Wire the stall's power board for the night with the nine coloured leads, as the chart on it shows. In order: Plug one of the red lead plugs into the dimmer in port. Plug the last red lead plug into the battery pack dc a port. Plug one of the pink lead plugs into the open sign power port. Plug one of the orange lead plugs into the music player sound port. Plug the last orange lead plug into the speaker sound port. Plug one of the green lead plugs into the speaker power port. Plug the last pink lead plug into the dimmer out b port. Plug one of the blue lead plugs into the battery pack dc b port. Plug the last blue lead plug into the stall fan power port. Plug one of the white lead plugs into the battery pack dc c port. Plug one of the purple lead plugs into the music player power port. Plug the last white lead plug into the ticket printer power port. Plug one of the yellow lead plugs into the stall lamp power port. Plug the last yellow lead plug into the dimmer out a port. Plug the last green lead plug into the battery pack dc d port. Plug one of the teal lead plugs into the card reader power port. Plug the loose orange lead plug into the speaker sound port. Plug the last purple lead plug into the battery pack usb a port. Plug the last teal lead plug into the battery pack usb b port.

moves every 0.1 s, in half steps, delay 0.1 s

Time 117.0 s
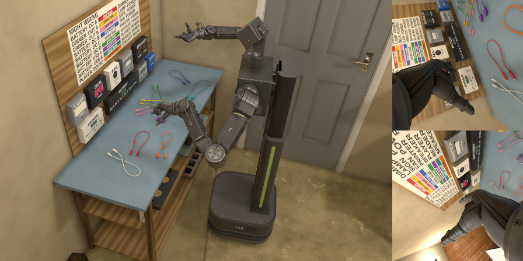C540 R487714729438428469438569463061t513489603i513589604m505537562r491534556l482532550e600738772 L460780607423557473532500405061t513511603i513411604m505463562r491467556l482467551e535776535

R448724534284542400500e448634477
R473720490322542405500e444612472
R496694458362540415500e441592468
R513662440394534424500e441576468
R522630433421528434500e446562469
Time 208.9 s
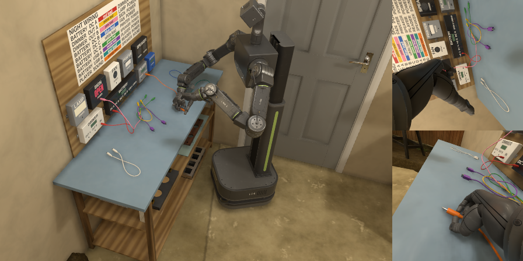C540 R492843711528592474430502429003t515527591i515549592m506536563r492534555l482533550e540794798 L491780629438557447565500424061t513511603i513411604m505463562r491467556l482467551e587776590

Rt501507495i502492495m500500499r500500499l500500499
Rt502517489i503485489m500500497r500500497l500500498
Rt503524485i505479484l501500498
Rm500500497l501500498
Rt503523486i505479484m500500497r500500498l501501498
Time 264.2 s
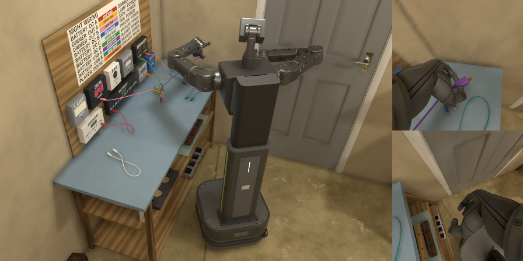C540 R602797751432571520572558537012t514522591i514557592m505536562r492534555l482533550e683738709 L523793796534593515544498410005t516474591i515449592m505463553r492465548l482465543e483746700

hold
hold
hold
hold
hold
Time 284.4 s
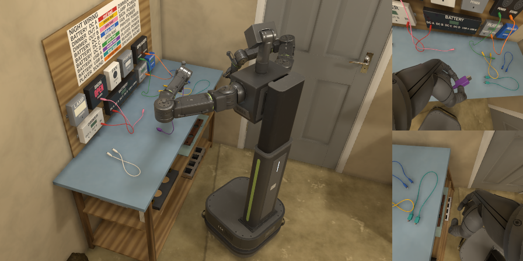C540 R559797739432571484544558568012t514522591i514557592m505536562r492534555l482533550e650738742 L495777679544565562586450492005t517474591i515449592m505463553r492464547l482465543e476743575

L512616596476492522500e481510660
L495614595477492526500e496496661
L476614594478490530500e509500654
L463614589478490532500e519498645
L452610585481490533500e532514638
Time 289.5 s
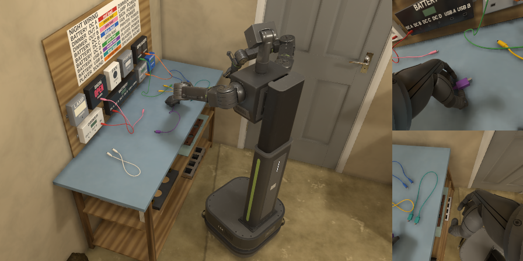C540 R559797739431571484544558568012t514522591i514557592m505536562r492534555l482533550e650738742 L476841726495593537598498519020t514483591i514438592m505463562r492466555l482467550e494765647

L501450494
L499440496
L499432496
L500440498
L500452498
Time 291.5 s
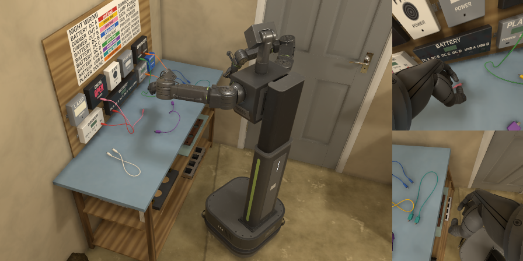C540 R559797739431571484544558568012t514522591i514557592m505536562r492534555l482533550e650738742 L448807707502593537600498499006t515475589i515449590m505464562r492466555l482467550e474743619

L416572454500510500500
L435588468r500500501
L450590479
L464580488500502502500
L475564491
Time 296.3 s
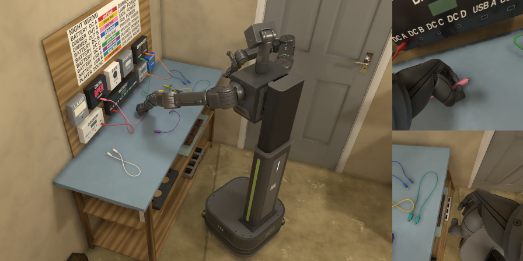C540 R559797739431571484544558568012t514522591i514557592m505536562r492534555l482533550e650738742 L429843703502593538600498499001t515471590i516452592m506463557r492466551l483467547e481765627

Lm500500498r500500498
Lt501489494m500500498r500500498l500500498
hold
hold
Lt503489494m500499498r500499499l500499499
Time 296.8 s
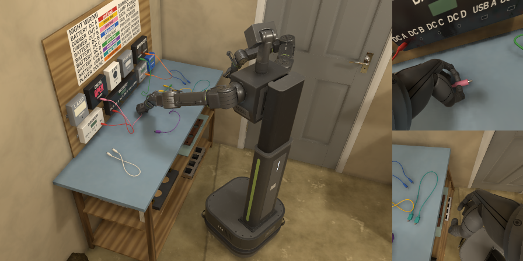C540 R559797739431571484544558568012t514522591i514557592m505536562r492534555l482533550e650738742 L429843703502593538600498499001t514471591i519453592m506463554r492467549l482467544e481765627

hold
hold
L502494498
L502490498i499511493r499499499l500499499
L503480495503498495500
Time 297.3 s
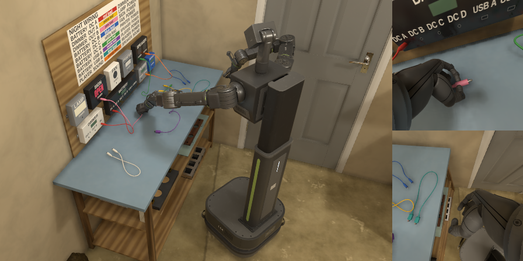C540 R559797739431571484544558568012t514522591i514557592m505536562r492534555l482533550e650738742 L429843703502593538600498499001t515472591i519453592m506462552r492466548l482466543e481765627

L505470493505494493500
L507456486511488483500e481468471
L509448477518482473500
L513440468528474461500t502487493i502512493r500499500
L515440458534468449500t502484491i503514491
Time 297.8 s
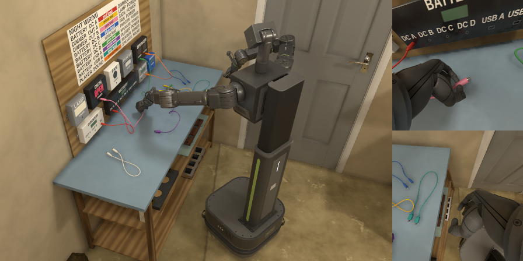C540 R559797739431571484544558568012t514522591i514557592m505536562r492534555l482533550e650738742 L430835701509589545599487506001t516471590i516453592m506462552r491465547l482465543e478760622

L517440449538462442500t503482489i504516488
L520444444542462439500t503480487i504518485
L523448439543460439500t503478485i505520484e490484404
L524450435546460440500t503477484i506521483e497488398
L525454429548460442500e504490392
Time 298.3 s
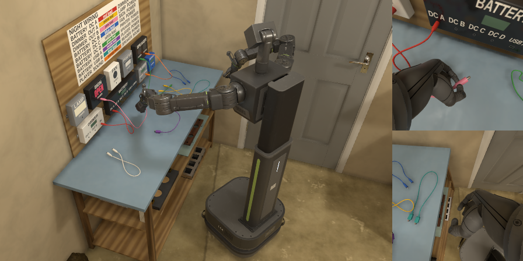C540 R559797739431571484544558568012t514522591i514557592m505536562r492534555l482533550e650738742 L434823691525565572580445522001t516471590i515453592m506462552r491464547l482465543e473755603

L526456424551460443500
L525458422551462445500
L523460421552466447500
L521462421549470452500
L516462425546474457500
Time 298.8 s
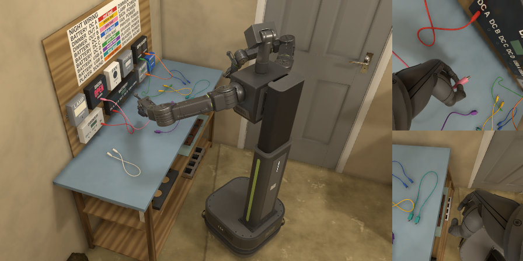C540 R559797739431571484544558568012t514522591i514557592m505536562r492534555l482533550e650738742 L439813676520526595545412514000t517471590i515453592m506462552r491464547l482465543e476753579

L511464432537478463500
L507468441530482469500
L504474456521488475500
L503480469516492482500
L502486483510496490500t502478484i505521482l500499500
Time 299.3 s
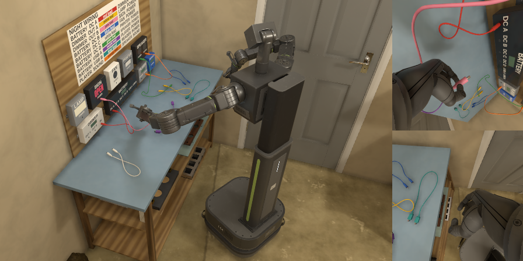C540 R559797739431571484544558568012t514522591i514557592m505536562r492534555l482533550e650738742 L440806664508500600521402498000t517470590i515453592m506462552r491464547l482465543e481752564

L502492491t501482488i504517486r500499499
Lt500487492i503514490m500499499l500499499
Lt499490495i502511493
hold
Lt500490494m500501501l500500501
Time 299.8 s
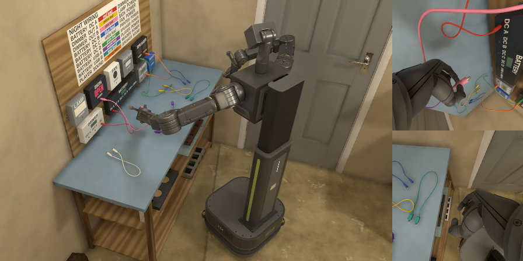C540 R559797739432571484544558568012t514522591i514557592m505536562r492534555l482533550e650738742 L440805662507497600517402495001t516471591i517453592m506461551r492463546l481464542e482751562

hold
hold
hold
B500501499
B498508495
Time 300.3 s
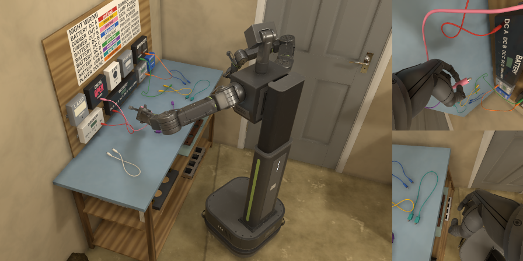C540 R559797739431571484544558568012t514522591i514557592m505536562r492534555l482533550e650738742 L440805662507497600517402495001t515471590i518453592m506462553r492463546l481464543e482751562

B494519489
L499498494 B490531482
B488542475
B486550470
B484556466
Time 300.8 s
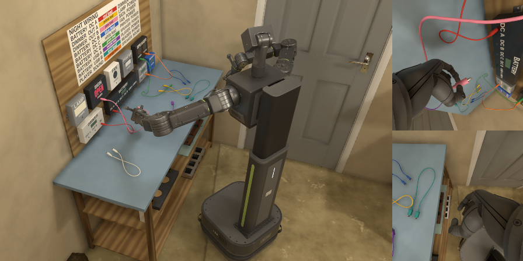C540 R558797728430571488548558565012t514522591i514557592m505536562r492534555l482533550e649738729 L435804659514497599517402494001t515471590i518453592m506462553r492463546l481464543e472751557

B483560464
B483562463
Lt502489495i500511492 B483560464
B484556466
B486550470
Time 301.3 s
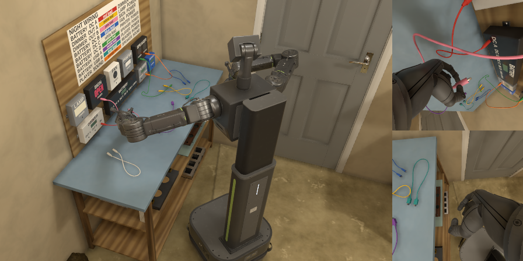C540 R553797705430571498557558558012t514522591i514557592m505536562r492534555l482533550e644738694 L422805653527496596516402492001t515471591i517453592m506462553r492463546l481464543e446751548

B488542475
B491532481
B494520488
B497508495
hold
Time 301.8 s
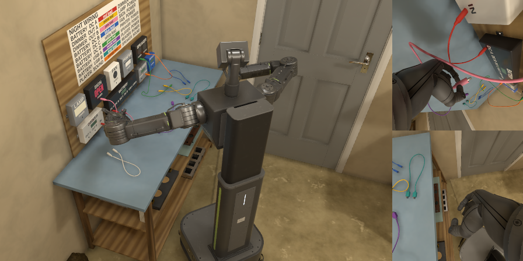C540 R549797692430571503561558554012t514522591i514557592m505536562r492534555l482533550e639738672 L414805651534496594515402491001t515472591i517453592m506462553r492463546l481464543e428751544

hold
hold
hold
hold
hold
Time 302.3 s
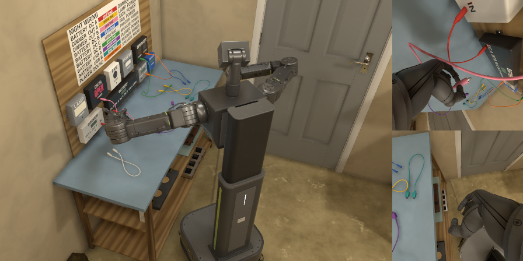C540 R549797693430571503561558554012t514522591i514557592m505536562r492534555l482533550e639738672 L415805651534497594516402491001t515472591i517453592m506462553r492463546l481464543e428751544

hold
hold
L497496486499496494500
L487494472495492487500
L470498447489484478500
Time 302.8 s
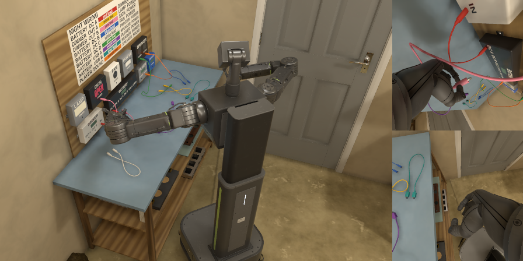C540 R549797693430571503561558554012t514522591i514557592m505536562r492534555l482533550e639738672 L414804650533496594514401491001t515472591i517453592m506462553r492463546l481464543e428751543

L453506429484476475500
L434524417482466475500t503489494
L421542415479462480500t501487494i501512493
L418558427479466488500
L421568442481472496500t501486493i502513492
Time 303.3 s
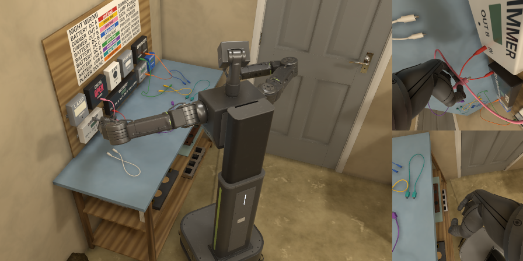C540 R549797693430571503561558554012t514522591i514557592m505536562r492534555l482533550e639738672 L401809636513504599498400505001t516471591i516453592m506462553r492463546l481464543e429747537

L433566460482480504500t501484491i503516490
L447558473485486506500t501481488i504518487
L462542484489492507500t502479486i505520485
L475528491493494506500t503477484i505522482
L488514494t503475482i506523480
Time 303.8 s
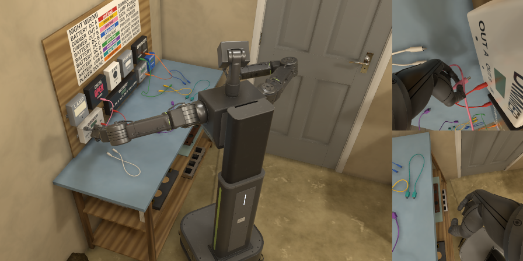C540 R549797693430571503561558554012t514522591i514557592m505536562r492534555l482533550e639738672 L387822629501515599499401515001t516471591i515453592m506462553r492463546l481464543e429751540

Lt502478485i505521484
L500500498498500500500t501482489i504517488m500499499r500500499l500500499
L502498498498500500500t501487493i503513492
L502498500
Lr500500501l501500500
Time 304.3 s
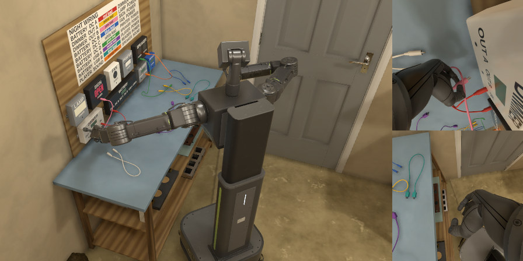C540 R549797693430571503561558554012t514522591i514557592m505536562r492534555l482533550e639738672 L386823629499517599499401517001t516471591i515453593m506461552r492463546l481464542e429752541

hold
L498498500
L490496502502500500500
L484494504
L481494504
L479494507502500500500
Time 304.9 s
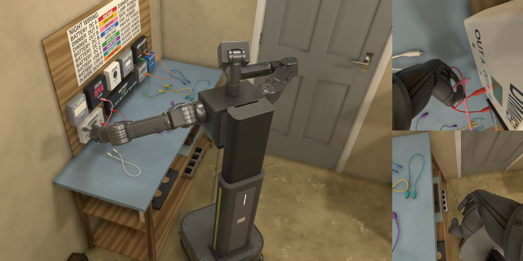C540 R549797693430571503561558554012t514522591i514557592m505536562r492534555l482533550e639738672 L385823629499517599499401517001t515471591i515453593m506461552r492463547l482464542e429753542

L479496507
L481496506
L487498505m500501501l500501501
L490500502
L497500503498500502500
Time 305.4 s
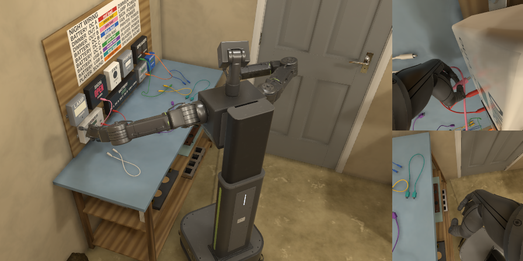C540 R549797693430571503561558554012t514522591i514557592m505536562r492534555l482533550e639738672 L380823631500516599499401516001t515471591i515453593m506462552r492463547l482464542e428755545

L498500500
L499496496502500500500
L497496495
L493500495500500500500t501484491i503516490
L493502497497498503500t502481489i504518488
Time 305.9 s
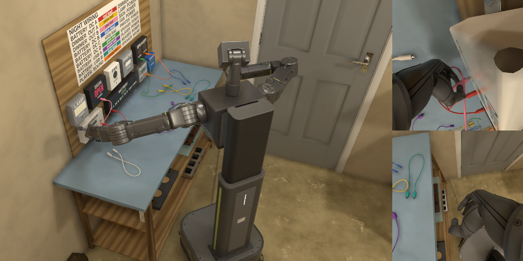C540 R549797693430571503561558554012t514522591i514557592m505536562r492534555l482533550e639738672 L380823631500515599499401515001t515471591i515453593m506462553r492463547l481465543e428755546

Lt503479487i505520485
Lt504477484i505522482
Lt505475482i506523480
Lt505474481i506524479
hold
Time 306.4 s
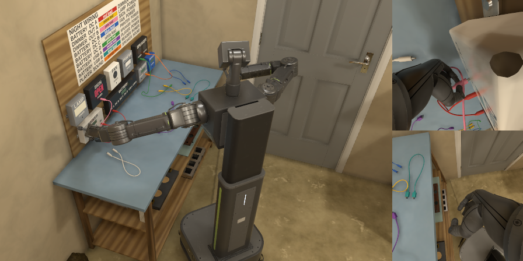C540 R549797693430571503561558554012t514522591i514557592m505536562r492534555l482533550e639738672 L379823630499517599500401517001t514471591i515453593m506462553r492463547l481465543e428755546

L498498498
L494500499
L488500501
L484500502
L482498502500500500500
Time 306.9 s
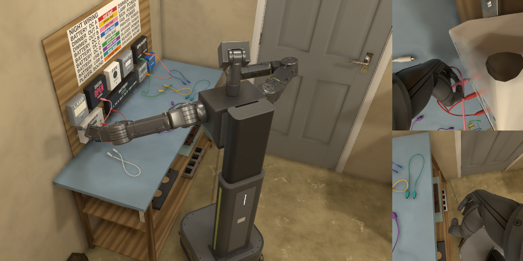C540 R550797693430571503561558554012t514522591i514557592m505536562r492534555l482533550e639738672 L379823630499517599500401517000t513470591i515453593m506462553r492463547l481465543e428756547

L482498502
L482498504
L482498504
L488498503500500500500i507525477
L496498499
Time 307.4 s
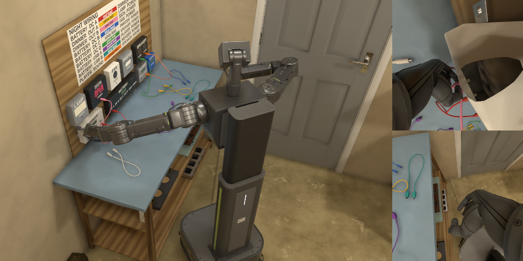C540 R550797693430571503561558554012t514522591i514557592m505536562r492534555l482533550e638738672 L377823631499517598500402517000t511470591i515452593m506462553r492463547l481465543e428757549

L500498498
L503498497
L507498496
L508498498
hold
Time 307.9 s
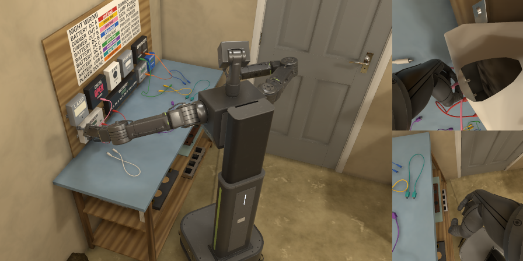C540 R549797693430571503561558554012t514522591i514557592m505536562r492534555l482533550e638738672 L377823631499517598500402517000t512470591i515453593m506462553r492463547l481465543e428756548

hold
hold
Rt500502499i500498499 Lt506477484i506522481m500500501r500501501
Rt501506498i501494498m500500498r500500499l500500499 Lt503489493i502510491m500501504r500502503l501501502
Rt500502499i500497499m500501500r500499500l501500500 Lt502506499i500492498m500502507r500502506l500501504
Rt500505498i501495498m500500498r500500498l501500499 L503498497t501511499i498486498m500500505r500502507l500501504
